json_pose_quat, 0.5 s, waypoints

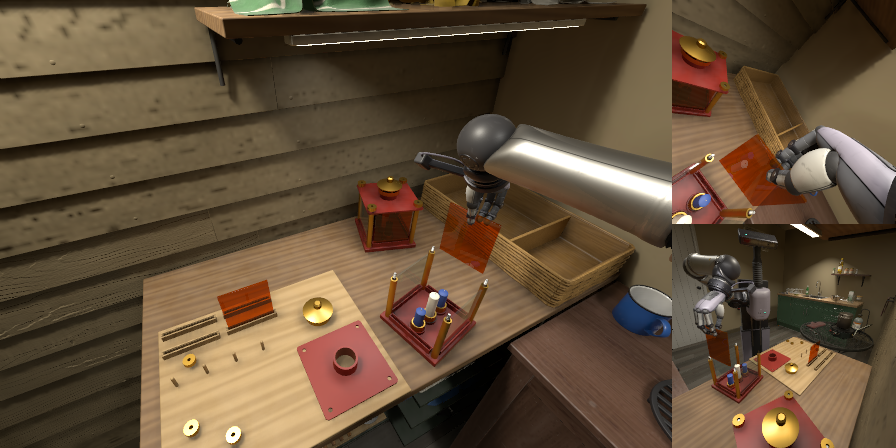R 578 -267 265, 1 -2 -100, 70 -71 2, 2, tips 13 31 105, 18 45 106, 4 46 105, -11 42 102. Base. Camera 138 -4 594, 79 -2 -61, -2 -100 0
{"arm": {"position": [0.578, -0.267, 0.265], "rotation": [0.009, 0.926, 0.378, 0.000], "gripper": 0.002, "thumb": [0.013, 0.031, 0.105], "index": [0.018, 0.045, 0.106], "middle": [0.004, 0.046, 0.105], "ring": [-0.011, 0.042, 0.102]}, "base": [0.000, 0.000, 0.000]}

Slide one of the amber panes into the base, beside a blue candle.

{"arm": {"position": [0.581, -0.266, 0.176], "rotation": [0.004, 0.927, 0.375, -0.006], "gripper": 0.000, "thumb": [0.013, 0.036, 0.103], "index": [0.018, 0.043, 0.105], "ring": [-0.010, 0.041, 0.102]}}
